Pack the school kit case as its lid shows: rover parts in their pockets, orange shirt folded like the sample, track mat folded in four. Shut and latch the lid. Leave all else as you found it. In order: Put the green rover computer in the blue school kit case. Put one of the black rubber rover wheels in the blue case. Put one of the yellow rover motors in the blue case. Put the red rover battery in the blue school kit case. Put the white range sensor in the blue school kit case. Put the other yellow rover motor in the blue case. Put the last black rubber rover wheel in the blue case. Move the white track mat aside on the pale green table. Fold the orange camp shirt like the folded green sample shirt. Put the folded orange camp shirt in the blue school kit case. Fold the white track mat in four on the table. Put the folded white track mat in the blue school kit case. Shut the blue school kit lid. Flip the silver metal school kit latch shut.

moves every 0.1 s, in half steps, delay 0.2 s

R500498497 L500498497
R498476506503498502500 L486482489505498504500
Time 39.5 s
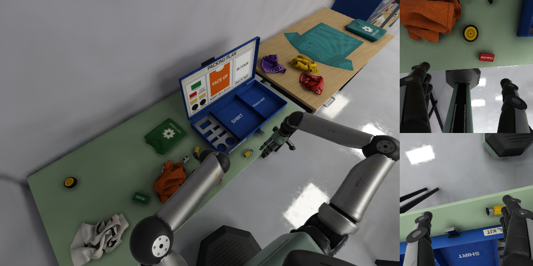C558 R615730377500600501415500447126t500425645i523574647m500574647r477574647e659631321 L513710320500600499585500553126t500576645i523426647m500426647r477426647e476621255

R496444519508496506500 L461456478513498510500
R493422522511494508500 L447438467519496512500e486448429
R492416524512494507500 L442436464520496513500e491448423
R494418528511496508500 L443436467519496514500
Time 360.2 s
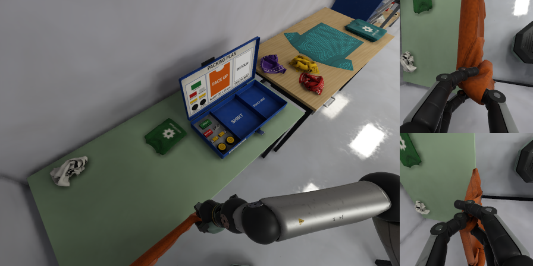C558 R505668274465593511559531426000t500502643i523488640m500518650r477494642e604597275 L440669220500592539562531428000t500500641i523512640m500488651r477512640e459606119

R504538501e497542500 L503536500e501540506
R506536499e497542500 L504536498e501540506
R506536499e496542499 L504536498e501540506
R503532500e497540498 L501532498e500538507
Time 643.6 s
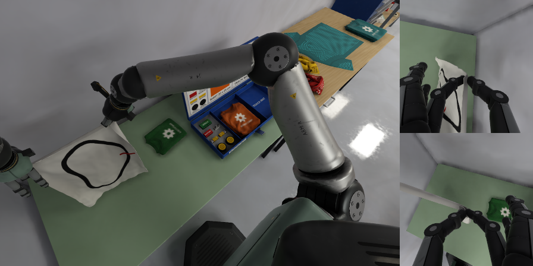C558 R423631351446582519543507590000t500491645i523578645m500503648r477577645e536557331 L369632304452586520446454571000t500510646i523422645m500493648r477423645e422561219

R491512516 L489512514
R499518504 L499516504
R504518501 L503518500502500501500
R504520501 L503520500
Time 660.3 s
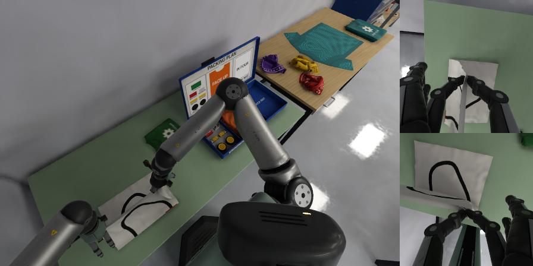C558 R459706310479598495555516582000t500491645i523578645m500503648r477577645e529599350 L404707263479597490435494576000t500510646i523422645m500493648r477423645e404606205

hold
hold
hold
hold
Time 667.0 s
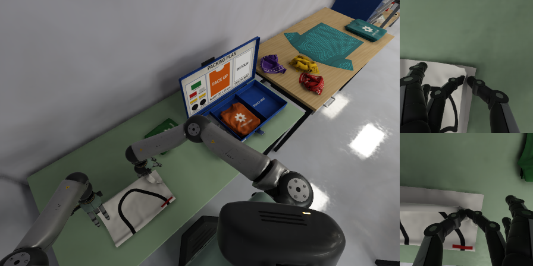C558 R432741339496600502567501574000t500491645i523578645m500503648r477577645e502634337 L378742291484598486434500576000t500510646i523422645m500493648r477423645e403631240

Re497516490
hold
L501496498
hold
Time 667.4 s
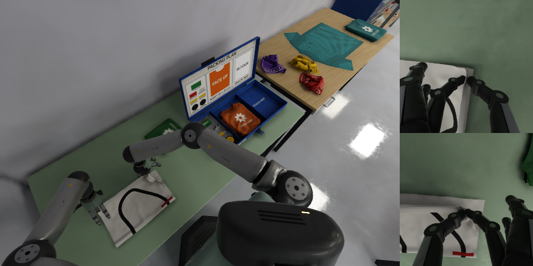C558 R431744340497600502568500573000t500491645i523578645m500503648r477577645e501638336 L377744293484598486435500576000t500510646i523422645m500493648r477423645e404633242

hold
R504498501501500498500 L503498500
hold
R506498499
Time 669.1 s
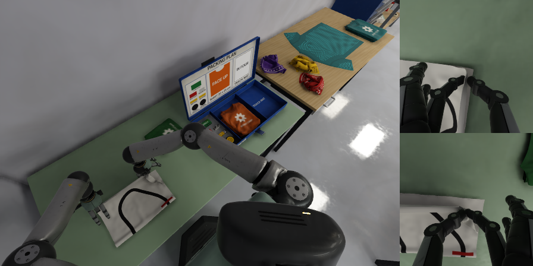C558 R431744340498600503568500573000t500491645i523578645m500503648r477577645e501638335 L377745293484598486435500576000t500510646i523422645m500493648r477423645e404633242

hold
hold
hold
hold
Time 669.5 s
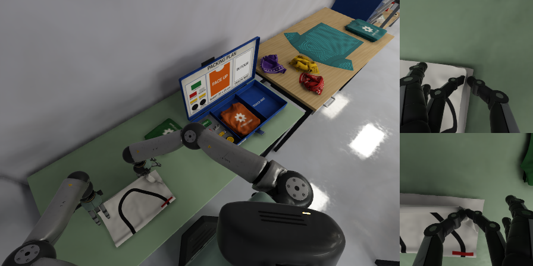C558 R431744340498600503568500573000t500491645i523578645m500503648r477577645e501638335 L377745293484598486435500576000t500510646i523422645m500493648r477423645e404633242

hold
hold
hold
hold
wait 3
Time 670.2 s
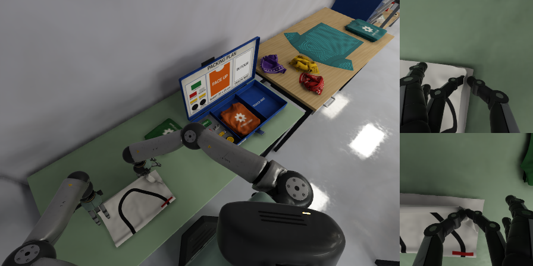C558 R431744340498600503568500573000t500491645i523578645m500503648r477577645e501638335 L377745293484598486435500576000t500510646i523422645m500493648r477423645e404633242

hold
hold
hold
hold
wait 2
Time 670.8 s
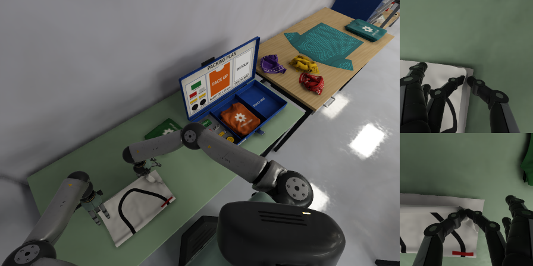C558 R431744340498600503568500573000t500491645i523578645m500503648r477577645e501638335 L377745293484598486435500576000t500510646i523422645m500493648r477423645e404633242

hold
hold
R518472486500498503500 L512470487
R532444471500498507500 L524442475500500503500
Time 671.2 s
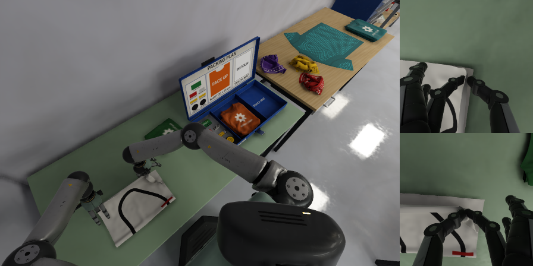C558 R431744340498600503568500573000t500491645i523578645m500503648r477577645e501638335 L377745293484598486435500576000t500510646i523422645m500493648r477423645e404633242

R538428466500498507500 L529430472502500504500
R540430467498496506500 L532432471502500504500
R536434469499496504500 L529434472
R534438468499498504500 L527436471500500503500
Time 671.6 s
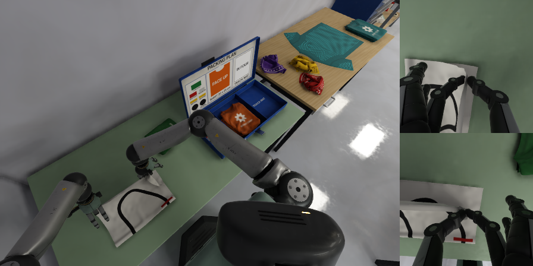C558 R437732334493600502567503574000t500491645i523578645m500503648r477577645e507629343 L382733288482598487435498576000t500510646i523422645m500493648r477423645e402627235

R537442465498498506500 L531442466
R540446460498496503500 L537446461
R544448458498496503500 L540446457502500501500e506456459
R543448457498496503500 L542448454e510452460
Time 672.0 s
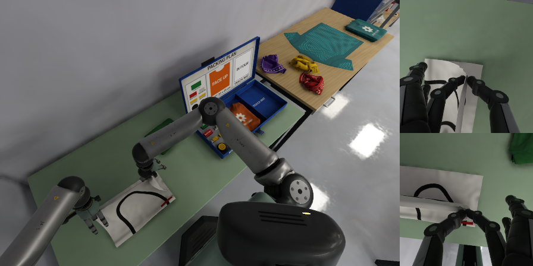C558 R445718325489599501564507576000t500491645i523578645m500503648r477577645e517617350 L389719280481597488435496576000t500510646i523422645m500493648r477423645e401618222

R541450459498498503500 L542448454e510460460
R540454460498498503500 L539452455e512460464
R535468464 L535468461500500500500e512468474
R531484469 L533484467e505486476
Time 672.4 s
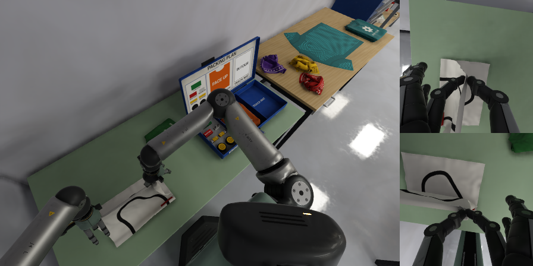C558 R454707315485599499563510577000t500491645i523578645m500503648r477577645e523610352 L397708271480597490435495576000t500510646i523422645m500493648r477423645e403608212

R530490470499500502500 L529490469
R530492470 L530492467
R531492469 L533490467
R531494473 L530492470
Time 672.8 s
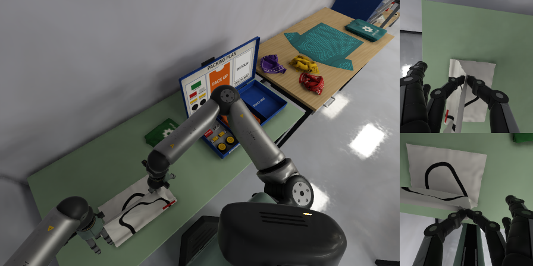C558 R460705308484599499562511577000t500491645i523578645m500503648r477577645e525609353 L403706264480597490435494576000t500510646i523422645m500493648r477423645e404606205

R522506481 L519506479e494516491
R510522493 L509522492
R504530498 L504530498
R504530501 L503528500
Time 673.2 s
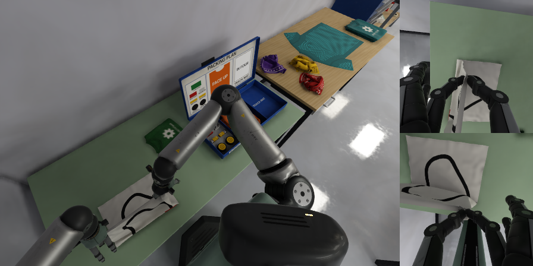C558 R464706304484599499562511577000t500491645i523578645m500503648r477577645e524609353 L407707259480597490435495576000t500510646i523422645m500493648r477423645e403608202

R507528498499498502500 L505526496
R505528496 L505526496
R497528508501500498500 L495528506
R487530520501502496500 L484528521
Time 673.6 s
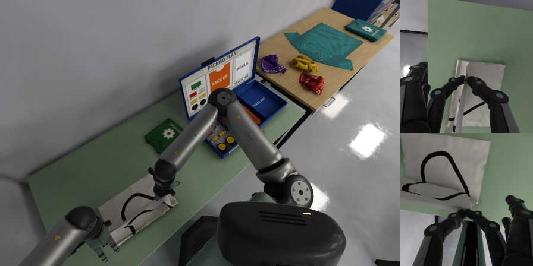C558 R464712304484599498562512578000t500491645i523578645m500503648r477577645e523613353 L407713259480597489435495576000t500510646i523422645m500493648r477423645e402611204

R481530526 L478528526498500499500
R479530527500502497500 L479528527
R479528527 L481528526497500500500
R483524522501502498500 L483524522
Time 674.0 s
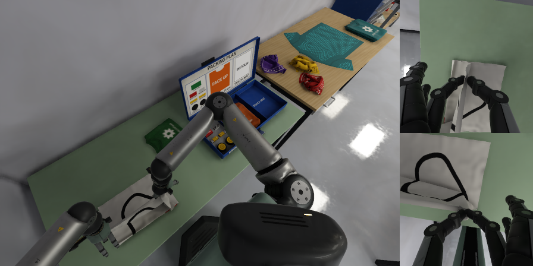C558 R460720309487599498563510577000t500491645i523578645m500503648r477577645e521618353 L403721264481597489435496576000t500510646i523422645m500493648r477423645e401615210

R492514514 L490514513500500500500
R499504504
hold
hold
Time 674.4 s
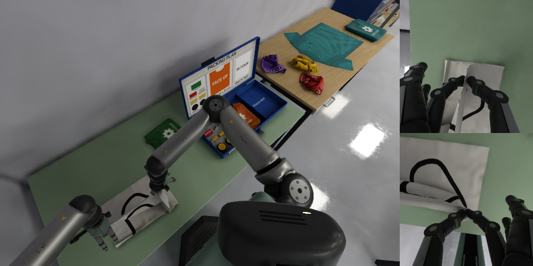C558 R457724312488599499564509576000t500491645i523578645m500503648r477577645e519621353 L400725267481597488435497576000t500510646i523422645m500493648r477423645e401617214

hold
hold
hold
hold
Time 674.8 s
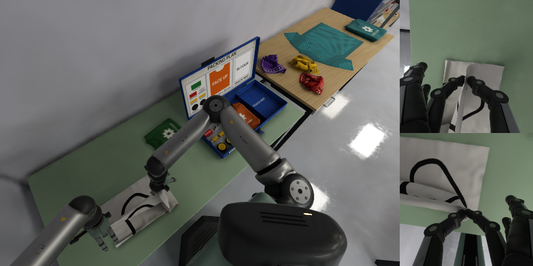C558 R457724312487599499564509576000t500491645i523578645m500503648r477577645e519621353 L400725267481597488435497576000t500510646i523422645m500493648r477423645e401617214

hold
hold
hold
hold
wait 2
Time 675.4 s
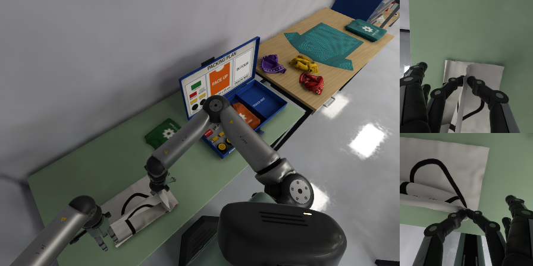C558 R457724312487599499564509576000t500491645i523578645m500503648r477577645e519621353 L400725267481597488435497576000t500510646i523422645m500493648r477423645e401617214

hold
hold
hold
hold
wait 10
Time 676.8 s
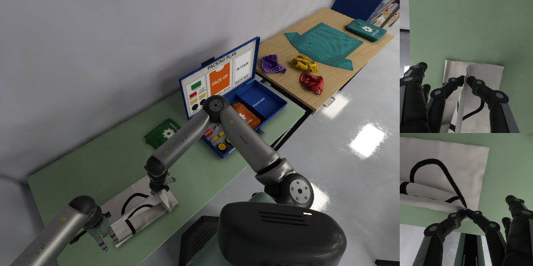C558 R457724312487599499564509576000t500491645i523578645m500503648r477577645e519621353 L400725267481597488435497576000t500510646i523422645m500493648r477423645e401617214

hold
hold
hold
hold
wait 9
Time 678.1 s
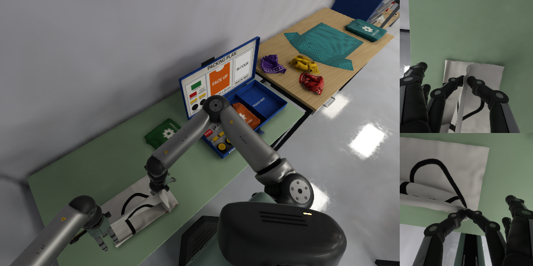C558 R457724312487599499564509576000t500491645i523578645m500503648r477577645e519621353 L400725267481597488435497576000t500510646i523422645m500493648r477423645e401617214

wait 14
R510476493498498499500e504482498 L510476490500500497500e504486491
R518456483494498498500e513470500 L517454480499500494500e507476478
R521448479494498498500e516474505 L523446477499498494500
R523448480494498498500e516478505 L521448479498498493500
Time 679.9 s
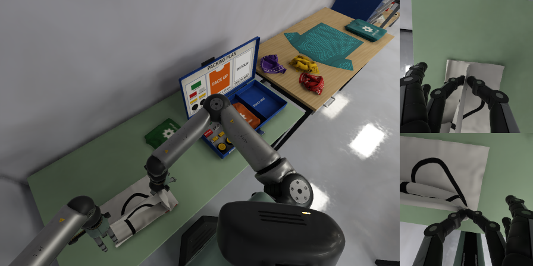C558 R458719310488599497563510577000t500491645i523578645m500503648r477577645e521617353 L402720265483598488435498576000t500510646i523422645m500493648r477423645e401614211

R520450483494498498500e518474503 L519448479498500493500
R519454482492498497500 L520452480498500493500e511472476
R524458475491498496500 L524458475494498491500e514466485
R530466470489498492500 L529466469490498490500e510472493
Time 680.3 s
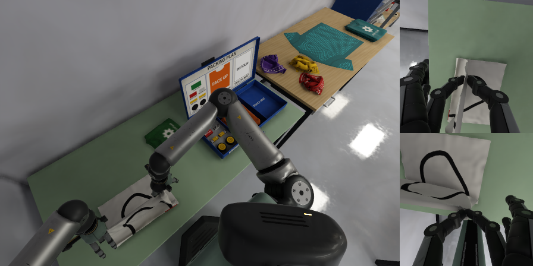C558 R462708306490599492562513577000t500491645i523578645m500503648r477577645e525612354 L406709261488598487434502575000t500510646i523422645m500493648r477423645e403609204

R531470469488498489500 L533468467488498489500e512472497
R531470469490498490500 L533470467488498489500e515468496
R531470469490500490500 L530470467488500489500e514474495
R533474467488500489500 L531474466488500489500e512476497
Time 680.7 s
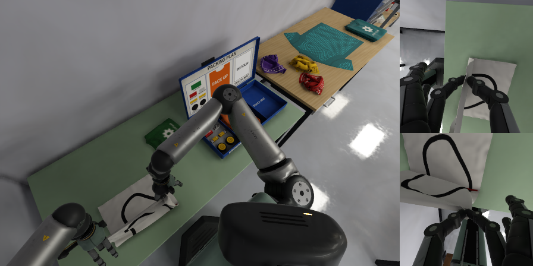C558 R469701298496599484562515577000t500491645i523578645m500503648r477577645e527609355 L412702253496598479434513574000t500510646i523422645m500493648r477423645e406602201

R533490467488498489500 L533490467488498489500e510478503
R531508469487498490500 L531508469488498489500e503490510
R531516469487498490500 L530516467487500490500
R531518469488498489500 L530518467487498490500
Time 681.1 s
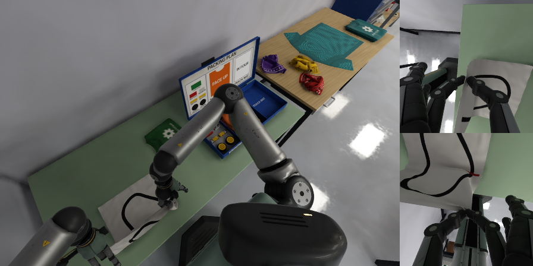C558 R475699291504597475563517576000t500491645i523578645m500503648r477577645e528611356 L419700246505596471435525572000t500510646i523422645m500493648r477423645e408598201

R531518466488500489500 L531516466488498489500
R530516467489500492500 L530516467490500490500
R522516481 L519518482494500495500
R511520496 L509520494
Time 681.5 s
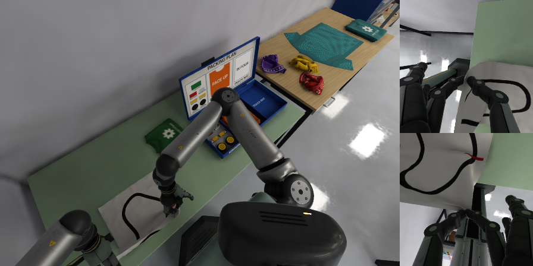C558 R481703284511594467564519574000t500491645i523578645m500503648r477577645e526617357 L425704238512592463437536569000t500510646i523422645m500493648r477423645e407601201

R504522501498500499500 L504520501
R500520503500500500500 L500520503
R488512516505500504500 L486512515505500504500
R474506531510500507500 L474504531510500510500
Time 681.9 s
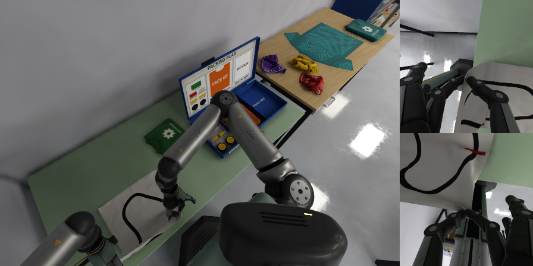C558 R482708283512593466564519574000t500491645i523578645m500503648r477577645e525620357 L426709238513592462437537568000t500510646i523422645m500493648r477423645e405603204

R469502537513502510500 L469500537512502511500
R471502538512502511500 L469500537513502510500
R471502538512500511500 L469502537513502510500
R468504539513500510500 L468502539512500511500
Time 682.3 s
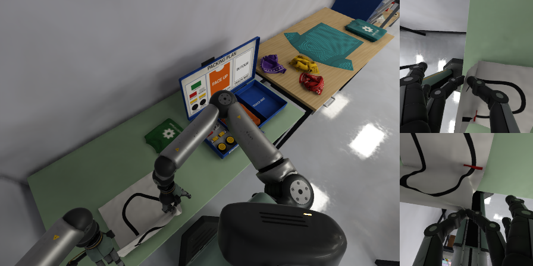C558 R476709290507596472564517575000t500491645i523578645m500503648r477577645e525618356 L419710245507595468435529571000t500510646i523422645m500493648r477423645e405603205

R467510540511502508500 L468510539510500510500
R467518540510502507500 L467518540508502509500
R467524540512502507500 L466522542507502510500
R467524540512502507500 L466520542509500512500
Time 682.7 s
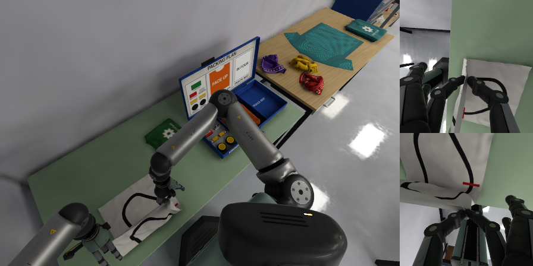C558 R467712300499598481563515576000t500491645i523578645m500503648r477577645e524617355 L411713255500597477434517573000t500510646i523422645m500493648r477423645e405605208

R467522540511502506500 L467520540510500510500
R471520535511502506500 L471520535508502509500
R483512522 L481512521505502506500
hold
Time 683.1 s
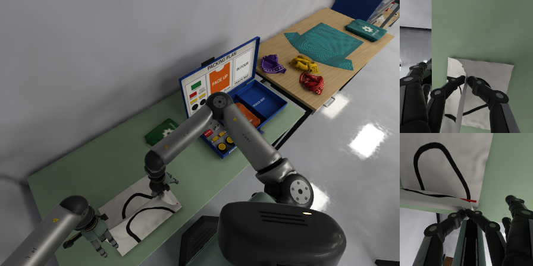C558 R459717309495599489564511576000t500491645i523578645m500503648r477577645e521618353 L403718264493598483434508575000t500510646i523422645m500493648r477423645e404607214

R504498501502500501500
hold
hold
R503498500
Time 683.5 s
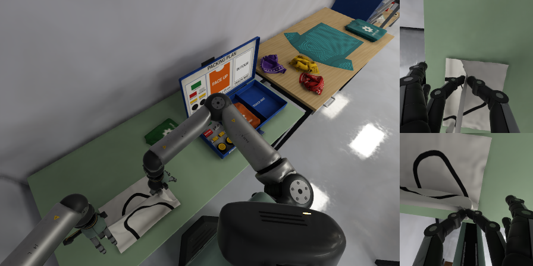C558 R458718310494599491564511576000t500491645i523578645m500503648r477577645e521618353 L402719265491598484434507575000t500510646i523422645m500493648r477423645e404608214

hold
hold
hold
hold
hold
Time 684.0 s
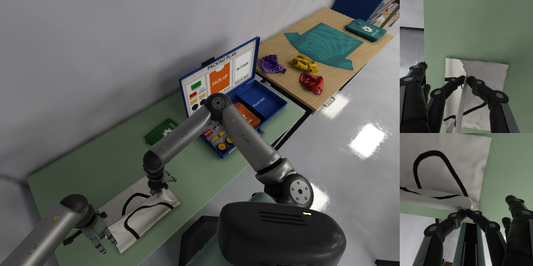C558 R458718310495599491564511576000t500491645i523578645m500503648r477577645e520618353 L402719265492598484434507575000t500510646i523422645m500493648r477423645e404608214

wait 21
R492518514503502500500 L492516514e492524517
R481536526506502499500 L478536529502500501500e487546528
R474546531506502499500 L473546532e489546534
R474544531506502499500 L473544532
R477542530506502499500 L476542532502500504500e493544535
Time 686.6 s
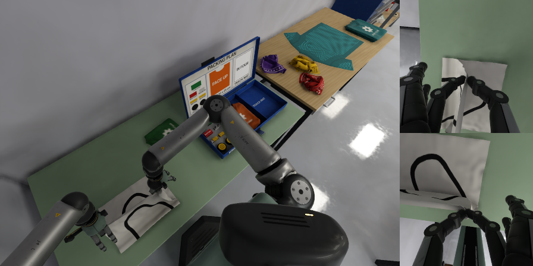C558 R455723314495600493565508576000t500491645i523578645m500503648r477577645e517622351 L399724269491598484434506575000t500510646i523422645m500493648r477423645e402615219

R480542530506502499500 L479540531e495544534
R479540527506502499500 L479538527502500501500
R481536526506502499500 L478534526
R481534526506502499500 L478536526503500500500e499538527
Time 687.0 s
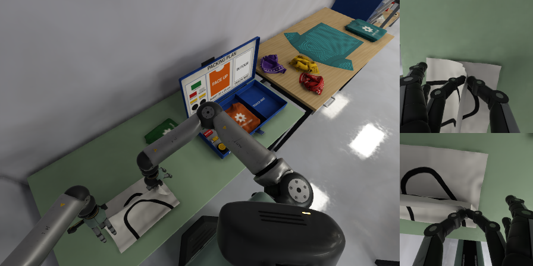C558 R450732320496600496566505575000t500491645i523578645m500503648r477577645e514626349 L394733275490598484434505575000t500510646i523422645m500493648r477423645e401621224

R481536526507502500500 L478536526e499548524
R481536526507504500500 L479534524
R483536525506504499500 L479532524501500498500
R487526520506504499500 L481526521
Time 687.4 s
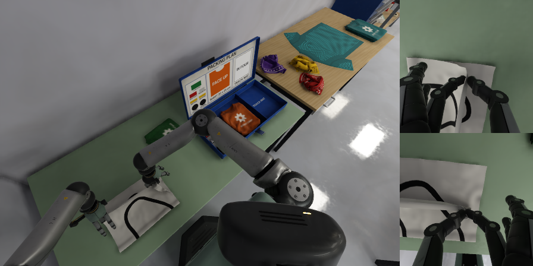C558 R444741327497600501567501574000t500491645i523578645m500503648r477577645e508633344 L388743282491599486434505575000t500510646i523422645m500493648r477423645e401631232

R489522514 L484522518
R489518514504502498500 L488516516500500500500
R492516514505504496500 L489516514
R492518514507504498500 L486516515501500498500
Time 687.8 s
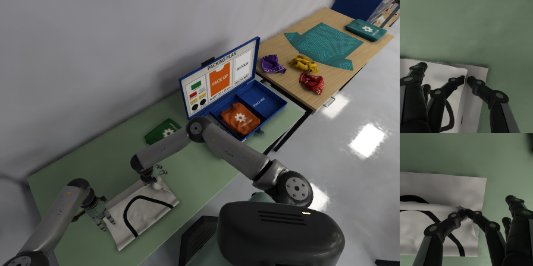C558 R440748331498600504569498572000t500491645i523578645m500503648r477577645e504638340 L383749287492599486434506575000t500510646i523422645m500493648r477423645e403635238

R490518513 L486516515e507536518
R493512512503502500500e491526486 L489512514
R494508511e491526488 L493510510500498500500
R497506510 L494506508
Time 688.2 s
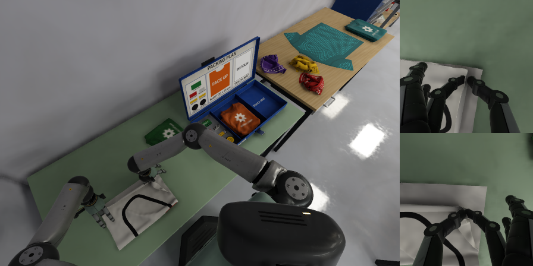C558 R438752334500600507570495571000t500491645i523578645m500503648r477577645e501642336 L380753291494599486434506575000t500510646i523422645m500493648r477423645e404641241

R498504509 L494504508500500500500
R499502504
L500498500
hold
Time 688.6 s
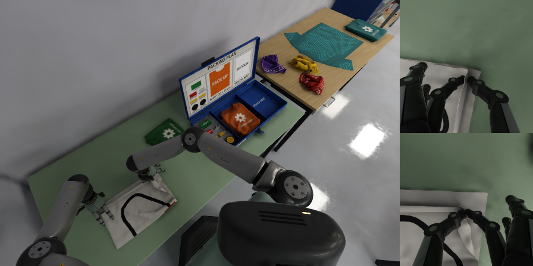C558 R436753336500600508571494570000t500491645i523578645m500503648r477577645e501644335 L378755293494599486434507575000t500510646i523422645m500493648r477423645e405642244

hold
hold
hold
R504498501
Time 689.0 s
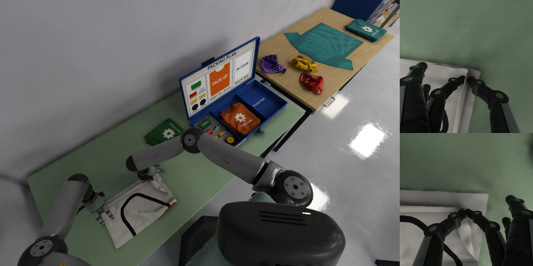C558 R436753336500600508571494570000t500491645i523578645m500503648r477577645e501644335 L378755293494599486434507575000t500510646i523422645m500493648r477423645e405642244

hold
hold
hold
hold
hold
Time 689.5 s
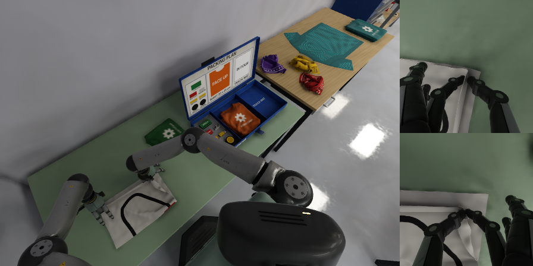C558 R436753336500600508571494570000t500491645i523578645m500503648r477577645e501644335 L378755293494599486434507575000t500510646i523422645m500493648r477423645e405642244

hold
hold
hold
hold
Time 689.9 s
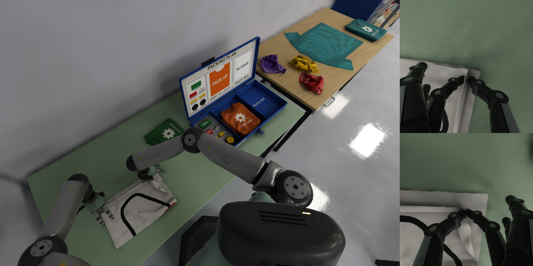C558 R436753336500600508571494570000t500491645i523578645m500503648r477577645e501644335 L378755293494599486434507575000t500510646i523422645m500493648r477423645e405642244

hold
hold
hold
hold
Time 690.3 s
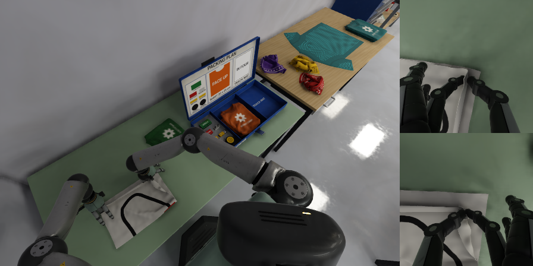C558 R436753336500600508571494570000t500491645i523578645m500503648r477577645e501644335 L378755293494599486434507575000t500510646i523422645m500493648r477423645e405642244

hold
hold
hold
hold
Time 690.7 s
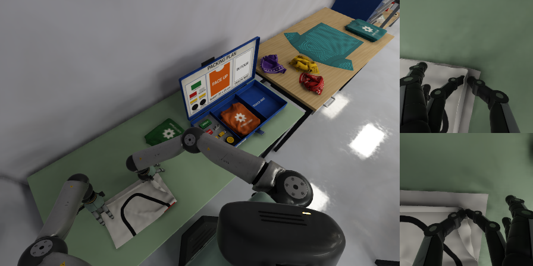C558 R436753336500600508571494570000t500491645i523578645m500503648r477577645e501644335 L378755293494599486434507575000t500510646i523422645m500493648r477423645e405642244

hold
hold
hold
hold
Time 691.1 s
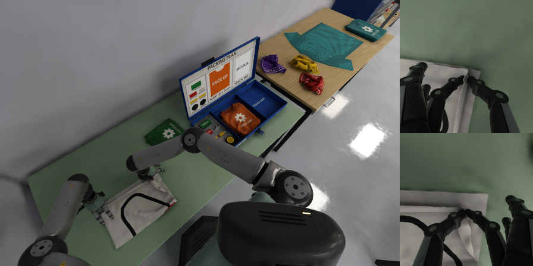C558 R436753336500600508571494570000t500491645i523578645m500503648r477577645e501644335 L378755293494599486434507575000t500510646i523422645m500493648r477423645e405642244

hold
hold
hold
hold
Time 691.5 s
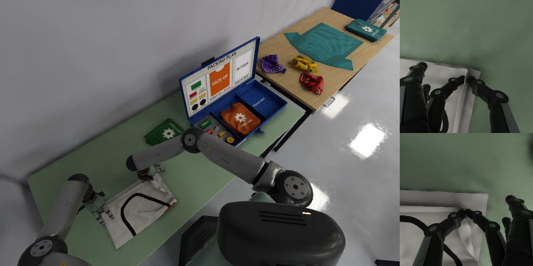C558 R436753336500600508571494570000t500491645i523578645m500503648r477577645e501644335 L378755293494599486434507575000t500510646i523422645m500493648r477423645e405642244

hold
hold
hold
hold
hold
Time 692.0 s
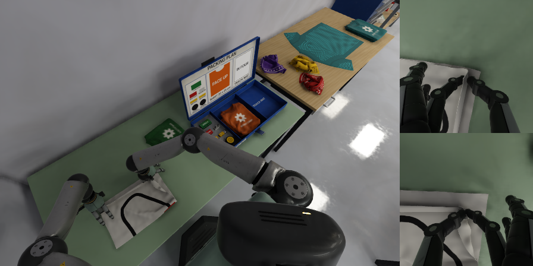C558 R436753336500600508571494570000t500491645i523578645m500503648r477577645e501644335 L378755293494599486434507575000t500510646i523422645m500493648r477423645e405642244

hold
hold
hold
hold
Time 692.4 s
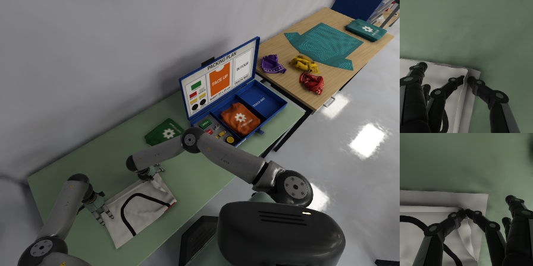C558 R436753336500600508571494570000t500491645i523578645m500503648r477577645e501644335 L378755293494599486434507575000t500510646i523422645m500493648r477423645e405642244

hold
hold
hold
hold
